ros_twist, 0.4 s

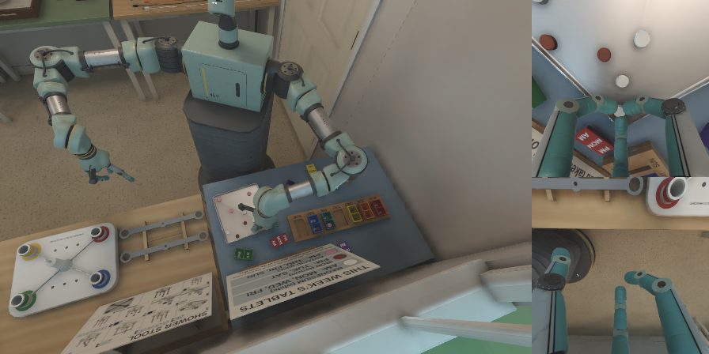R 443 -366 99, 0 0 -100, 1 -100 0, 62, tips 0 -85 146, 13 8 147, -14 8 147. L 463 247 13, 0 0 -100, -89 -45 0, 11, tips 0 12 132, 12 -6 132, -14 -6 132. Base. Camera 759 252 959, -47 -4 -88, -22 97 7

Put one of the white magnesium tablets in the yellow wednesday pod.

right_twist: {linear: {x: 0.000, y: 0.000, z: 0.000}, angular: {x: 0.00, y: 0.00, z: 0.00}}
right_gripper: {position: 0.061}
right_thumb: {thumb_x: 0.000, thumb_y: 0.000, thumb_z: 0.000}
right_index: {index_x: 0.000, index_y: 0.000, index_z: 0.000}
right_middle: {middle_x: 0.000, middle_y: 0.000, middle_z: 0.000}
left_twist: {linear: {x: -0.076, y: 0.192, z: 0.068}, angular: {x: -0.01, y: 0.01, z: 0.44}}
left_gripper: {position: 0.000}
left_thumb: {thumb_x: 0.000, thumb_y: 0.000, thumb_z: 0.000}
left_index: {index_x: 0.000, index_y: 0.000, index_z: 0.000}
left_middle: {middle_x: 0.000, middle_y: 0.000, middle_z: 0.000}
cmd_vel: {linear: {x: 0.000, y: 0.000}, angular: {z: 0.000}}
